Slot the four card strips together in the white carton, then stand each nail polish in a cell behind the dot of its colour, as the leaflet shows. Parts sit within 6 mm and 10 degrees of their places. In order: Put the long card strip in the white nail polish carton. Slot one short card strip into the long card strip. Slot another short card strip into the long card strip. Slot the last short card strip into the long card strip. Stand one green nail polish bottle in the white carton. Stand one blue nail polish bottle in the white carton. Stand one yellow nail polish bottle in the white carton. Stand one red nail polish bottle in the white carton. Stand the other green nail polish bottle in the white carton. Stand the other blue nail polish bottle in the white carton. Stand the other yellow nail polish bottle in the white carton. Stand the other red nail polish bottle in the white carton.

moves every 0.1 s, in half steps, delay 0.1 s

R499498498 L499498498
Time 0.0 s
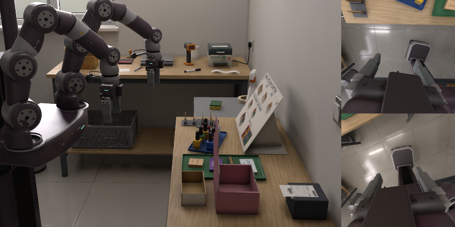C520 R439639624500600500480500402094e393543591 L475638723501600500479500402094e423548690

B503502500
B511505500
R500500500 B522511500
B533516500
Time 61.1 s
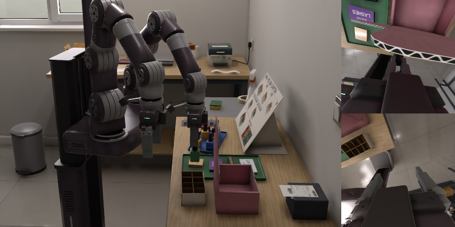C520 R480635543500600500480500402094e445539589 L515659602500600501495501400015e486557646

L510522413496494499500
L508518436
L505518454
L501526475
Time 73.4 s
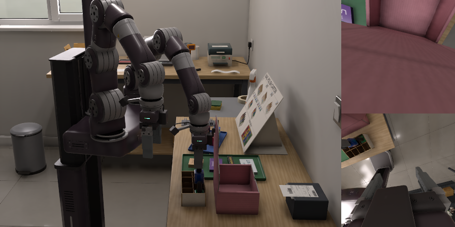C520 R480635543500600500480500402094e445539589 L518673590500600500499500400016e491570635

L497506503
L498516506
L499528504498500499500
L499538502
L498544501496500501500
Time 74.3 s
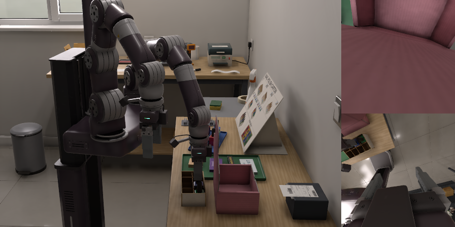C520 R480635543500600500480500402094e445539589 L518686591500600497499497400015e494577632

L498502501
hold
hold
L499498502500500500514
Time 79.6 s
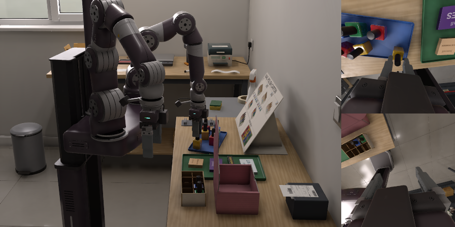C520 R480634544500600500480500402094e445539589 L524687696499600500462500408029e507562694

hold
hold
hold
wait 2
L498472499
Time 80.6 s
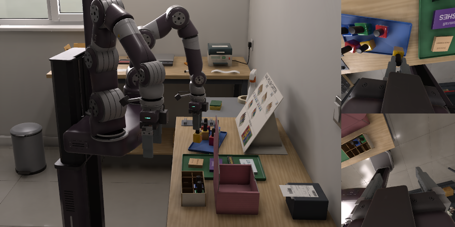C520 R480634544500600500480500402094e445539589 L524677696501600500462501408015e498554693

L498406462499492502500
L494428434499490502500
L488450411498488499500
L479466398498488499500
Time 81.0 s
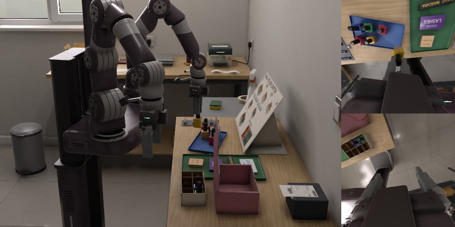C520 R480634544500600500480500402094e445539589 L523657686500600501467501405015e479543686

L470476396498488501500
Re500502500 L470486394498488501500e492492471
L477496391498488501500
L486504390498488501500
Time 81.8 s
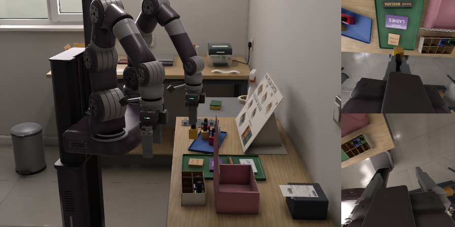C520 R480634544500600500480500402094e445539589 L516654643500600501483501401015e480544671

L502520390498488499500
L504524391496488499500
L505526395496488499500
L506526406498490499500
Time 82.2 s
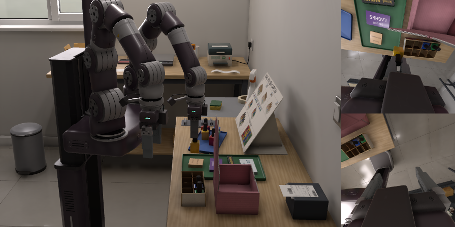C520 R480635543500600500480500402094e445539589 L517659620500600501492501400015e486551657

L504524420498492499500
L504520441496494499500
L503518459498496499500
L502526480
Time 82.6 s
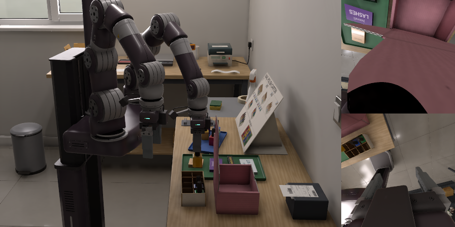C520 R480635543500600500480500402094e445539589 L518664602500600500499500400015e490560643

L500534494
L498530501498500499500
L497522503
L498512501
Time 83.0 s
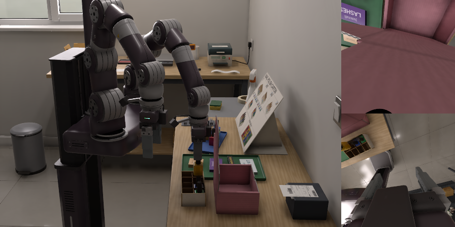C520 R480635543500600500480500402094e445539589 L518670600500600500499500400015e491563641

L499506502
hold
hold
hold
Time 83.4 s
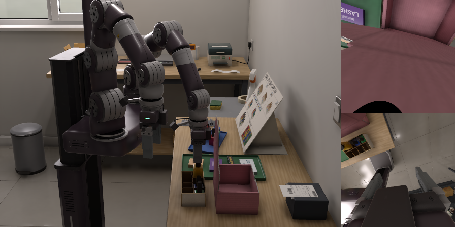C520 R480635543500600500480500402094e445539589 L518672600500600500499500400015e492564640

hold
hold
L499498504
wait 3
L499508504
L501518504
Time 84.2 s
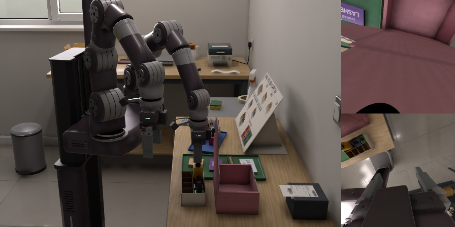C520 R480635543500600500480500402094e445539589 L518673601500600500499500400015e492564640

L501528504498500501500
L499536502
L499544502496500501500
L499546502494502500500
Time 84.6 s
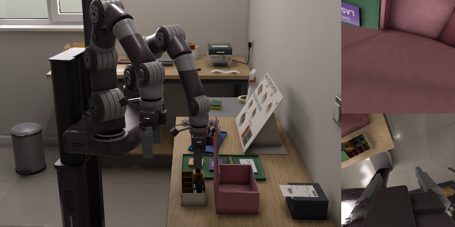C520 R480635543500600500480500402094e445539589 L518681601499600499499499400015e494569638

L499538502
L498524501
L498512501
hold
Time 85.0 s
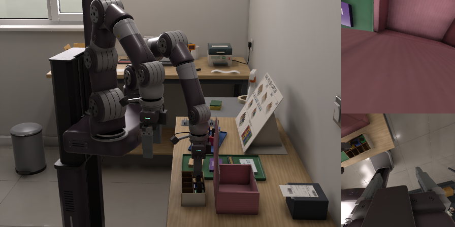C520 R480635543500600500480500402094e445539589 L518687601499600497498497400015e496573636

hold
hold
L499498504500500500514
hold
L499498502
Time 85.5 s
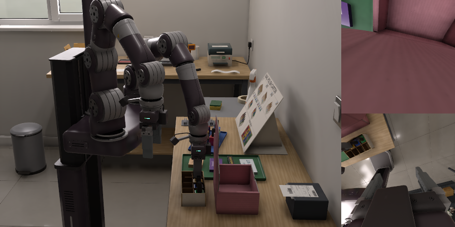C520 R480635543500600500480500402094e445539589 L518687601499600497498497400030e496573636

hold
L499484502
L499456504
L496442528500502500500
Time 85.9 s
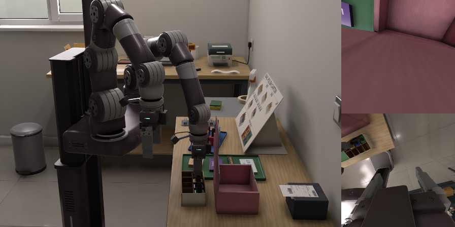C520 R480635543500600500480500402094e445539589 L518684601499600497498497400029e495570637

L495448569500506500500
L496462601500510500500
L497470613502512501500
L497472613502512501500
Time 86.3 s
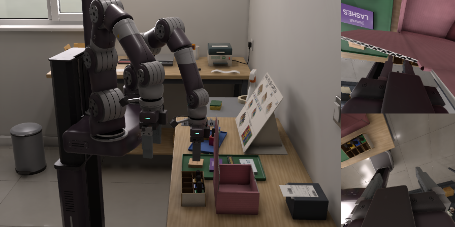C520 R480635544500600500480500402094e445539589 L518675616499600496493496400029e493562646

L499474614502512501500
L503476613502510499500
L507476614502512499500
L516480613504512501500
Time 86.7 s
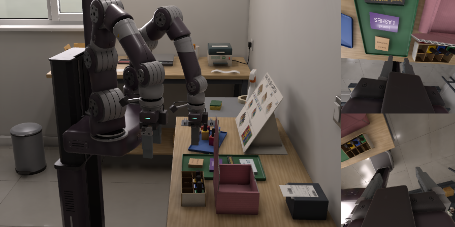C520 R480635543500600500480500402094e445539589 L519670639500600497485497401029e492553661

L524482611504512501500
L538488607504510499500
L549492604502510499500
L554498603502512499500
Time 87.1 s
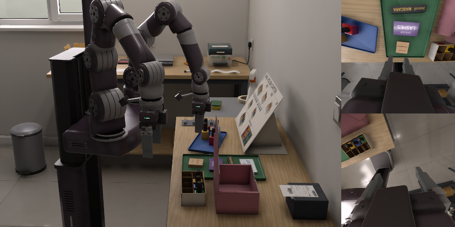C520 R480634544500600500480500402094e445539589 L525667662499600497477497403029e492550674

L554504603504512499500
L549508604504512499500
L542512608502512499500
L534516606502510499500
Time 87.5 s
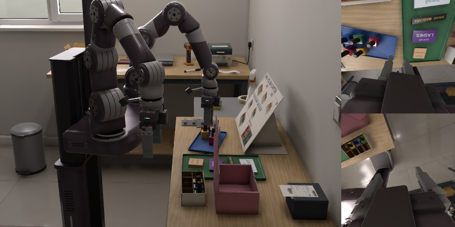C520 R480635544500600500480500402094e445539589 L536668683499600498469498405029e498551685

L527522595504510499500
L520528576505508497500
L513534558502506499500
L508534538502504499500
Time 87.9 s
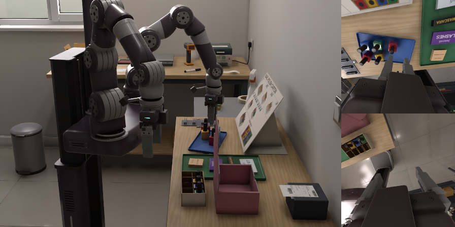C520 R480634544500600500480500402094e445539589 L541673702499600499463499407029e504556695

L503528518
L500518506
L499510502
L500504500
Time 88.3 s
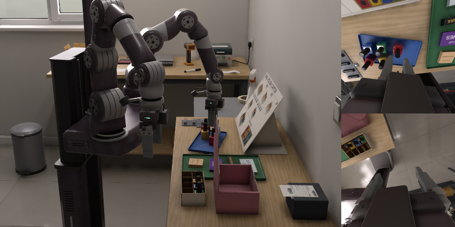C520 R480634544500600500480500402094e445539589 L542679705499600500462500408029e509560698

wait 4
L498500499
hold
hold
L498498499
hold
hold
L500512500500496500500
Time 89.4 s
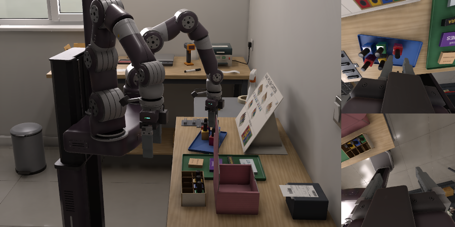C520 R480634544500600500480500402094e445539589 L542679705500600500462500408029e509561698

L501526502500490500500
L501532502
L501530502
L500520500
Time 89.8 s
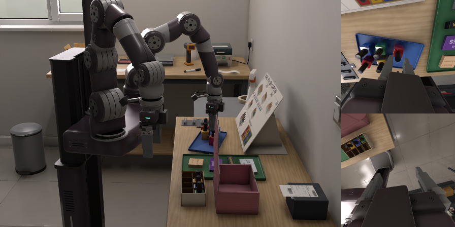C520 R480634544500600500480500402094e445539589 L542684705499600500466500406029e512564699

L498512499
hold
hold
hold
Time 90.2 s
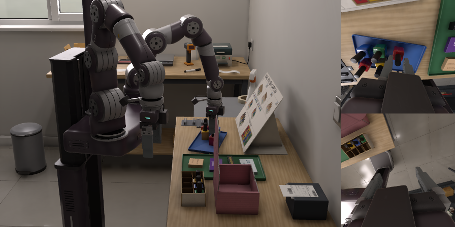C520 R480634544500600500480500402094e445539589 L543687705499600500466500406029e514567699

L498498499498498499470
hold
L498498501500500500500
hold
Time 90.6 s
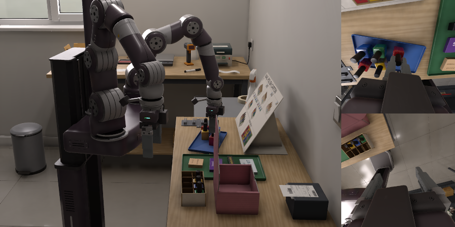C520 R480634544500600500480500402094e445539589 L542687705500600499466499406015e514567699

hold
hold
L498470499
L498438499
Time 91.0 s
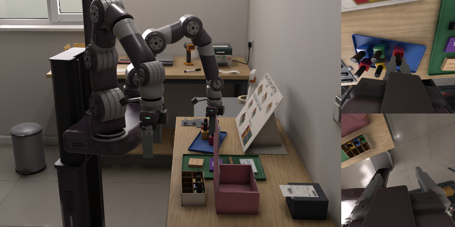C520 R480634544500600500480500402094e445539589 L542685705500600500466500406015e513565699

L498408499
L496396493
L486410463500496500500
L473436428500492500500
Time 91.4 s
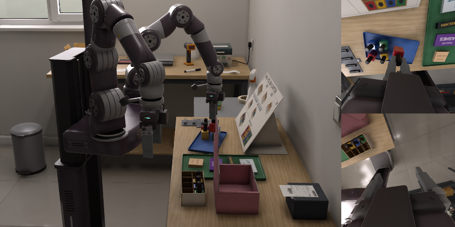C520 R480634544500600500480500402094e445539589 L542668704500600500466500406015e504555697

L465458405500490500500
L463468396499490502500
L462474393498490501500
L462478393498488501500
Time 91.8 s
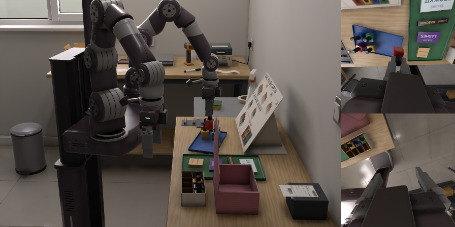C520 R480635544500600500480500402094e445539589 L535659684500600501473501404015e493548687

L462480391498488501500
L463482390498490501500
L465486390498490501500
L465488390498488499500
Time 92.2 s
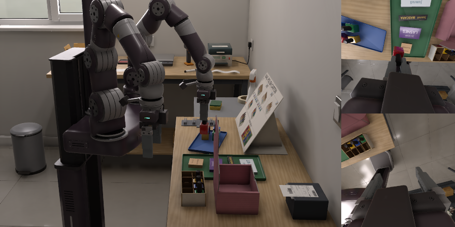C520 R480634544500600500480500402094e445539589 L527655661500600501481501402015e486545678

L467492391498488499500
L468496387496490501500
L470502387496490501500
L474508388498490501500
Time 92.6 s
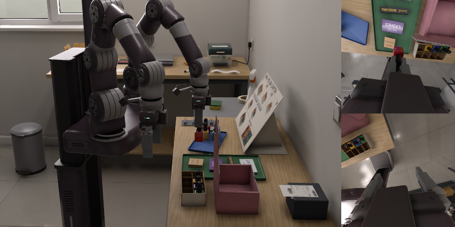C520 R480634544500600500480500402094e445539589 L521654637500600501489501401015e484546669

L480518394498490501500
L488528405498490499500
L497538424498492499500
L505544447498494499500
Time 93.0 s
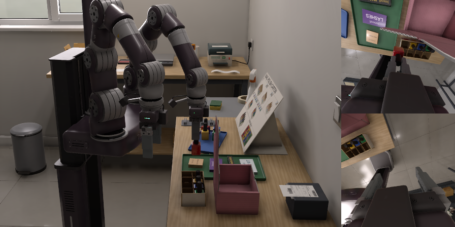C520 R480635543500600500480500402094e445539589 L517659616500600501496501400015e486551656

L506548471
L503550488498498499500
L501542498
L499528502
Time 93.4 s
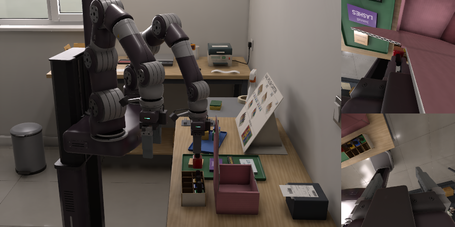C520 R480635543500600500480500402094e445539589 L518669610500600501499501400015e490559647

L499514502498500499500
L499508502
hold
hold
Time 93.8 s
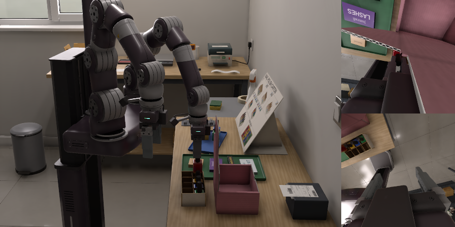C520 R480635543500600500480500402094e445539589 L518673610500600500499500400015e492561646

hold
L497498503
hold
L498506506
L502516509
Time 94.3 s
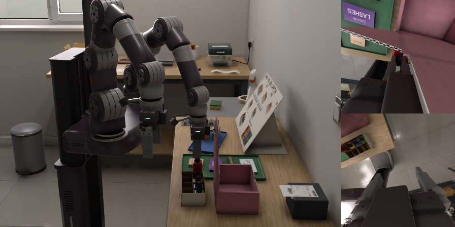C520 R480635543500600500480500402094e445539589 L518673610500600500499500400015e492561646

L500528506
L499536502498498499500
L499544504496498501500
L499548502494498500500
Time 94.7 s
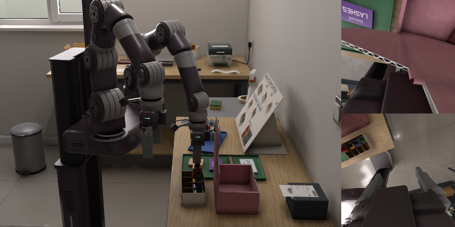C520 R480635543500600500480500402094e445539589 L518680611500600499499499400015e494564644

L499540502
L499526502
L499512502
hold
